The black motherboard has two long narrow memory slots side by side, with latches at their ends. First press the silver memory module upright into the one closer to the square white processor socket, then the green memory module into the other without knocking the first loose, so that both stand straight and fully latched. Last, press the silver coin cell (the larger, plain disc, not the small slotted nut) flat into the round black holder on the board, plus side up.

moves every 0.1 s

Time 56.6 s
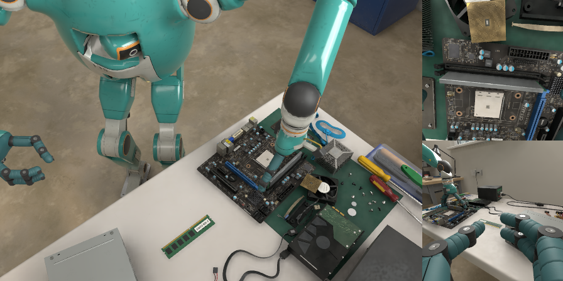C553 R416666356595508469469499405019t500481645i512518646m488518647e317675432 L548703381500600498435499424126t500593633i512408635m488409635e565599439

L500503500i500499499
L500507500500501501500
L500510500
L500511499
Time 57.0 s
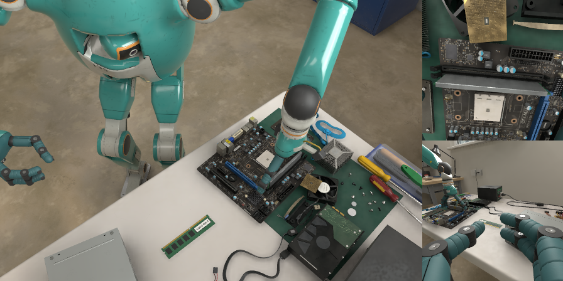C553 R417666356595508469469499405019t500481645i512518646m488518647e317675432 L548706381499600499434498425126t500595632i512407634m488407634e566601438

L500508499
hold
hold
Lt500499501i500501501m500501501
Lt500490507i500510507m500510507
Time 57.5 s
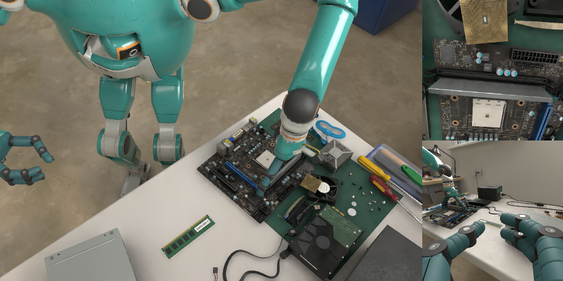C553 R416666356595508469469499405019t500481645i512518646m488518647e317675432 L548708380499600498434498425126t500594633i512407634m488407634e567604438

Lt500487509i500512509m500512509
Lt500488509i500513509m500513509
Lt500488508i500500499m500511507
Lt500500499i500500499m500506504
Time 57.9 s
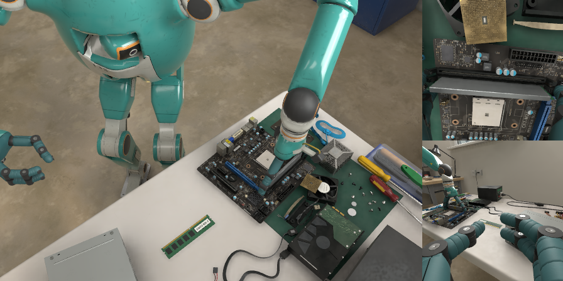C553 R416666356595508469469499405019t500481645i512518646m488518647e317675432 L548707380498600498434497425126t500587639i512412639m488420643e567603438

Lt500494503i500510505m500502501
Lt500492504i500513507m500504501
hold
Lt500490505i500510505
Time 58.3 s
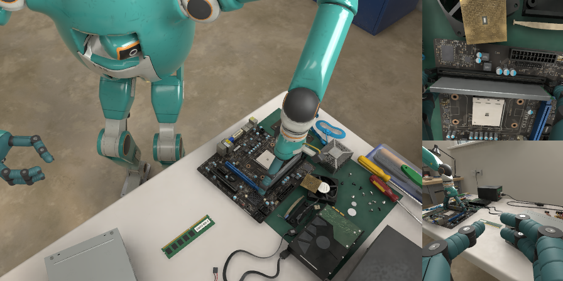C553 R416666356595508469469499405019t500481645i512518646m488518647e317675432 L548707380499600498434498425126t500587639i512414640m488421644e567603438

L500502500i500507504
hold
L500501501
hold
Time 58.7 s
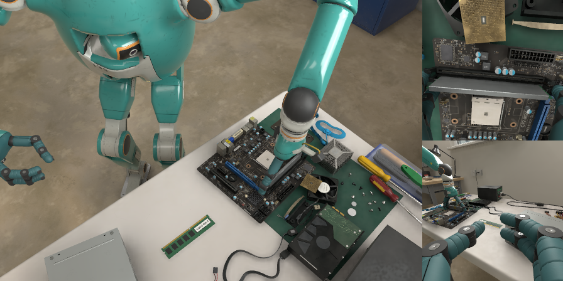C553 R416666356595508469469499405019t500481645i512518646m488518647e317675432 L548707380499600498434497425126t500585639i512415640m488422644e567603438

L501501501
L501500501
Li500507503m500503501
L500500500t500494503i500508503m500503501
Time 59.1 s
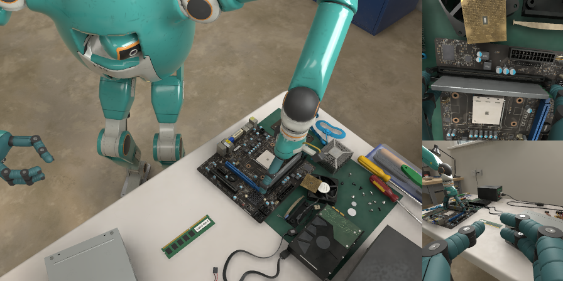C553 R416666356595508469469499405019t500481645i512518646m488518647e317675432 L548707380499600498434498425126t500583641i512416641m488423645e567602438

L500499500t500493504i500508504m500504502
Lt500490505i500510505m500505503
Lt500489505i500511505m500506502
Lt500488505i500513506m500506502
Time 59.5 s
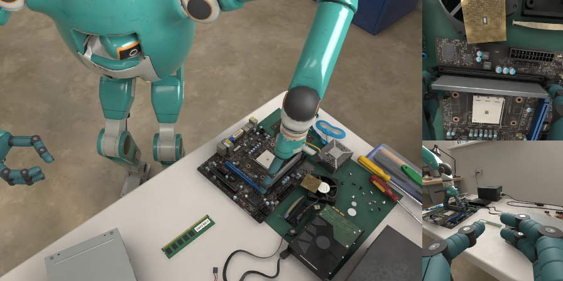C553 R416666356595508469469499405019t500481645i512518646m488518647e317675432 L548706380499600498434498425126t500582642i512417641m488428647e567602438

L500501500t500487505i500514506
L500502500t500486506i500516507m500504502
hold
L501502501
hold
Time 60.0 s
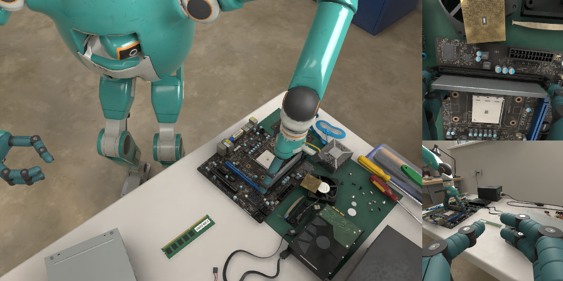C553 R416666356595508469469499405019t500481645i512518646m488518647e317675432 L548706380499600498434498425126t500581642i512417642m488430648e567602438

hold
L500500500t500488505i500513506m500502501
hold
hold
Lt500489504i500514506m500501500
L500500500
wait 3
Lt500491504i500512505m500501500
L500501500t500496502i500505503
L501502501t500501500i500499500m500499500
L501503501t500501499i500498499m500498500
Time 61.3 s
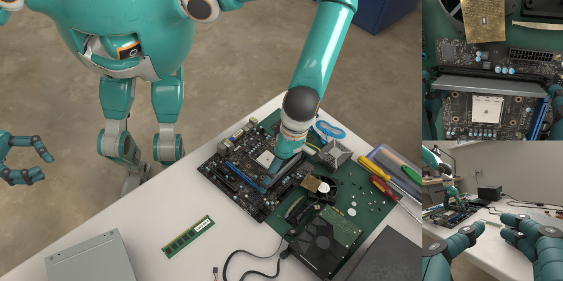C553 R416666356595508469469499405019t500481645i512518646m488518647e317675432 L548706380499600498434498425126t500583641i512415641m488431648e567602438

Lt500502498i500498498m500496499
Lt500503497i500497497m500495498
Lt500508494i500493493m500483490
Lt500512491i500489491m500474483
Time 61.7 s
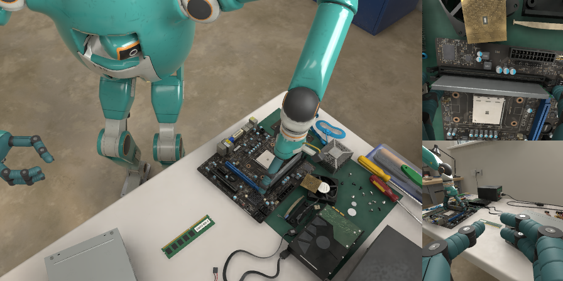C553 R417666356595508469469499405019t500481645i512518646m488518647e317675432 L548707380499600499434498425126t500588637i512411637m488422644e567603438

Lt500509494i500494495m500475483
Lm500488492
Lm500498499
Li500501500
L500499500t500499500
hold
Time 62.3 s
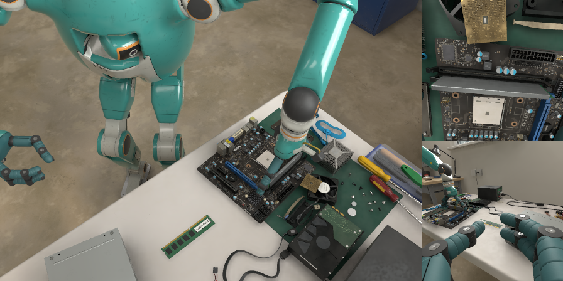C553 R417666356595508469469499405019t500481645i512518646m488518647e317675432 L548707380499600498434498425126t500595632i512408634m488406634e567602438

Lm500501500
hold
L500499500
L500494500
L500489500
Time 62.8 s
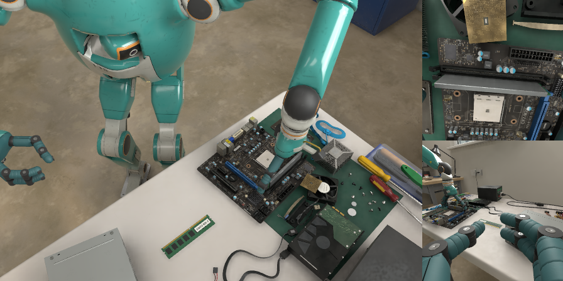C553 R417666356595508469469499405019t500481645i512518646m488518647e317675432 L548705381499600498434498425126t500594632i512409635m488409635e566601438

L500480500
L499472500
L499477500
L500490500
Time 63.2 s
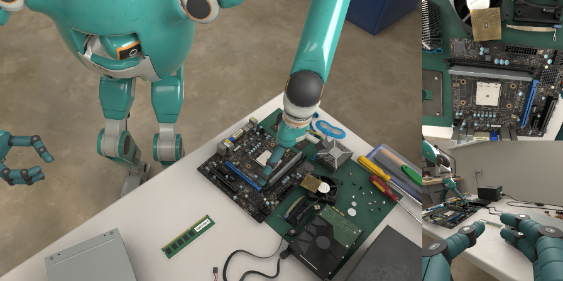C553 R416666356595508469469499405019t500481645i512518646m488518647e317675432 L548695380499600498434498425126t500594632i512409635m488409635e562593441

hold
hold
hold
Lt500499502i500500501m500500501
Lt500494506i500505505m500505505
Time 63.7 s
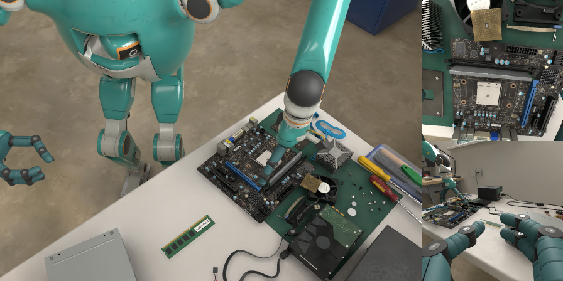C553 R417666356595508469469499405019t500481645i512518646m488518647e317675432 L548695380499600498434498425126t500594633i512408635m488408635e562593441

Lt500487510i500512509m500512509
Lt500483511i500516511m500516511
Lt500486508i500514508m500514508
Lt500492504
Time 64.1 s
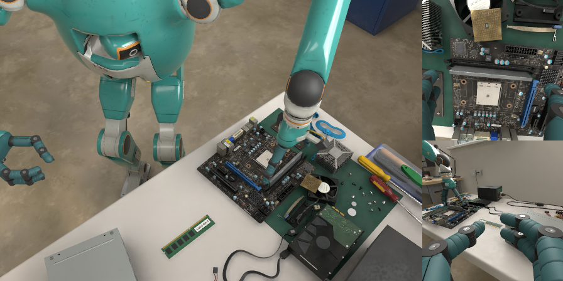C553 R417666356595508469469499405019t500481645i512518646m488518647e317675432 L548695380499600498434498425126t500577645i512423646m488423645e562593441

hold
hold
hold
Le503503503
Le507508505
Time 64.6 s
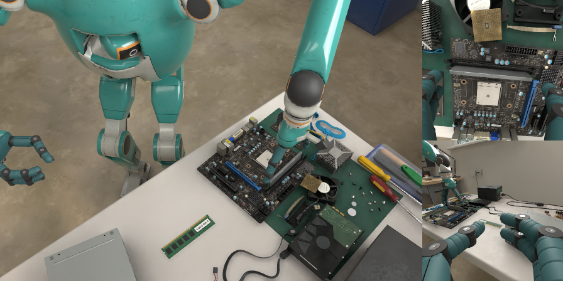C553 R416666356595508469469499405019t500481645i512518646m488518647e317675432 L548695380499600498434498425126t500575645i512426646m488426646e563594441

L500499500e509511506
Le509511506
Le508511505
L501500500e507510504
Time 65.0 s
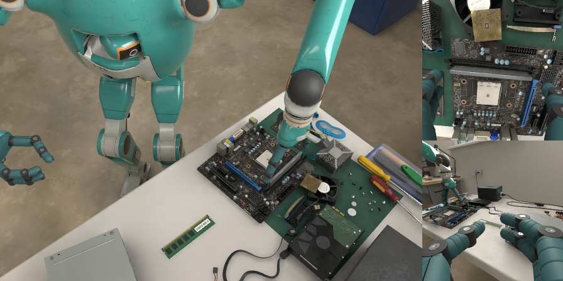C553 R416666356595508469469499405019t500481645i512518646m488518647e317675432 L548695380499600498434498425126t500575645i512426646m488426646e566599443

Le506509504
Le505508503
Le505508503
R501500500502500500500t500497500i500503500m500503500 L497499498500498500500t500493500i500507500m500507500
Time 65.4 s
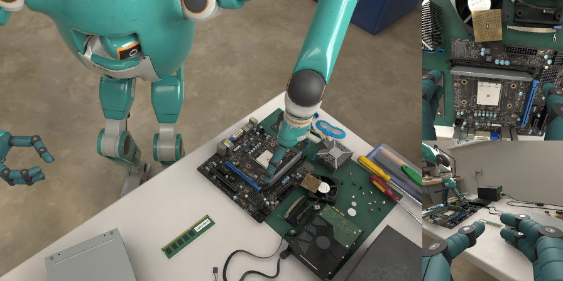C553 R417666356595508469469499405019t500481645i512518646m488518647e317675432 L548695380499600498434498425126t500575645i512426646m488426646e569602445

R503500500507501499500 L490495493500493500500t500488500i500512500m500513500
R505499499512502498500m500503500 L485492489500489500500t500489500i500512500m500512500
R505499499514503497500 L483491487500488500500t500491500i500511500m500511500
R505499499513503497500 L483492488500488500500t500493500i500511500m500511500
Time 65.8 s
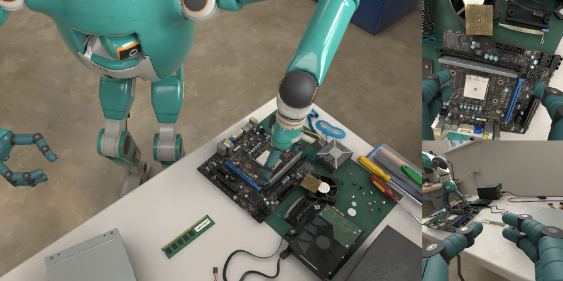C553 R418666356594511468467514407025t500478645i512521646m488521647e316671431 L542692376499600498445498417106t500562646i512440647m488440647e570606442

R505499499513502498500 L483493487500487500500t500494500i500511500m500512500
R506498499514502498500 L483494487500487500500t500494500i500511500m500511500
R505499499514503498500 L483494487500488500500t500493499i500511497m500512496
R505499500513503497500 L483495488500488500500t500493500i500512493m500512492
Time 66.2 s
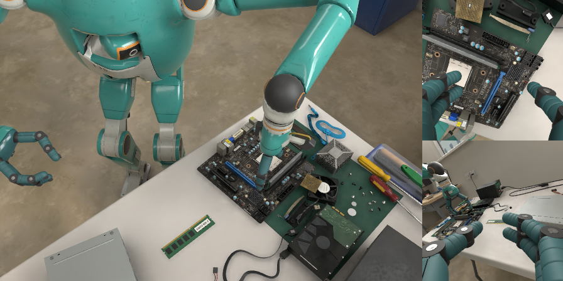C553 R421665355593514467464534413025t500478645i512521646m488521647e314665428 L535690371499600498462498408084t500554646i512453646m488454646e571614435

R505499499513502497500 L483497488500488500500t500492499i500513487m500513486
R506499499513502498500 L483498487500488500500t500491498i500512487m500511488
R505499499513502498500 L483498487500488500500t500491494i500504493m500504493e496517481
R505499499514503498500 L483499488500487500500t500491491i500503495m500503496e494515480
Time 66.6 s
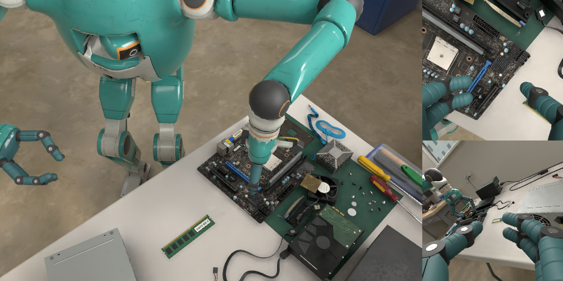C553 R423665355593517467463552423025t500478645i512521646m488521647e314660425 L527688365499600498480498402058t500544643i512468633m488469632e570622427

R505498499514503498500 L483499487500487500500t500489487i500502498e493515480
R506498499513502498500 L483500487500488500500t500488493i500502499m500502499e492515480
R506499499513502497500 L483501488500488500500t500502501i500501500
R505499499513502497500 L483500487500488501500t500501500
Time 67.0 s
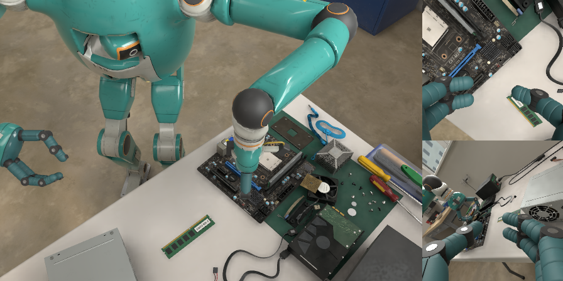C553 R425665354592521468463568437025t500478645i512521646m488521647e314654422 L520688360500600499499499400045t500532634i512470631m488470631e567629419

R505499500513502498500 L483500487500488501500t500500496e490509482
R505499499513503498500 L483500488500488500500t500495495e488506481
R505499499513503498500 L482501488500488500500t500493497i500506498m500506498
R505499499514502498500 L483501487500487500500t500501501i500500499m500499500
